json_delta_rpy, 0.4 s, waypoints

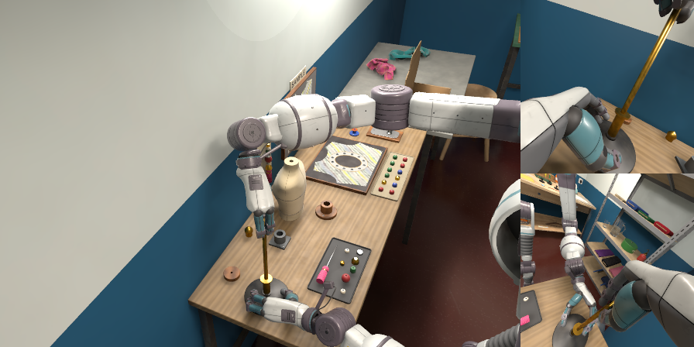R 645 251 1081, -1 0 -100, -68 74 0, 6, tips 22 40 154, 34 66 155, 9 67 154. L 628 258 815, 68 -50 -53, -66 -73 -15, 70, tips 24 -13 153, 30 -102 155, 7 -105 154. Base. Camera 127 926 1919, 48 -63 -61, -81 -59 -4

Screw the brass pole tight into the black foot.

{"right": {"position": {"x": 0.5, "y": 0.0, "z": -1.5}, "rotation": {"roll": -0.2, "pitch": 0.1, "yaw": -0.1}, "grip": 0.00, "thumb": {"thumb_x": 1.0, "thumb_y": 16.6, "thumb_z": -5.0}, "index": {"index_x": -1.5, "index_y": -5.4, "index_z": -3.0}, "middle": {"middle_x": -1.0, "middle_y": -4.1, "middle_z": -3.1}}, "left": {"position": {"x": 0.0, "y": -0.2, "z": -5.4}, "rotation": {"roll": 0.0, "pitch": 1.1, "yaw": 0.2}, "grip": 0.58, "thumb": {"thumb_x": -3.0, "thumb_y": 0.2, "thumb_z": -0.1}, "index": {"index_x": 0.0, "index_y": -0.2, "index_z": 0.0}, "middle": {"middle_x": -1.7, "middle_y": 2.1, "middle_z": 0.2}}, "base": {"forward": -0.2, "left": 0.2, "turn_left": 0.0}}
